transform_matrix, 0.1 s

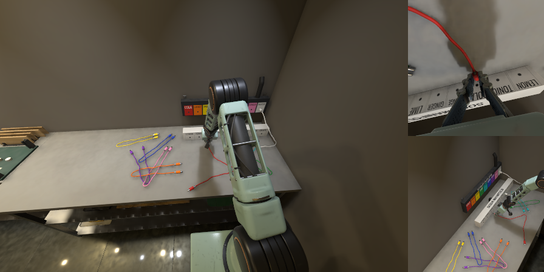R 685 53 51, 50 0 -87, 0 100 0, 14. Base. Head -4 44. Camera 2 129 757, 72 -5 -69, -7 -100 0
matrix: -0.868 0.003 0.496 0.685 0.004 1.000 0.000 0.053 -0.496 0.002 -0.868 0.051; gripper: 0.014
base: 0.000 0.000 0.000
head: -0.069 0.767

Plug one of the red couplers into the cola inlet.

matrix: -0.869 -0.002 0.495 0.695 -0.003 1.000 -0.001 0.047 -0.495 -0.002 -0.869 0.051; gripper: 0.000
head: -0.066 0.769
